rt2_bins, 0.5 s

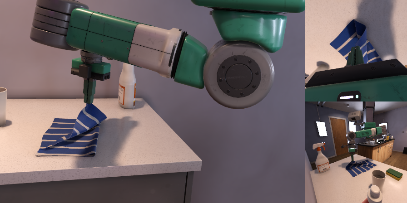R 361 423 1001, 2 6 -100, -14 -99 -6, 2. Base. Camera -661 20 1306, 95 19 -27, 21 -97 7

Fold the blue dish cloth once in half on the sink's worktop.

0 130 140 132 130 126 121 249 128 128 128
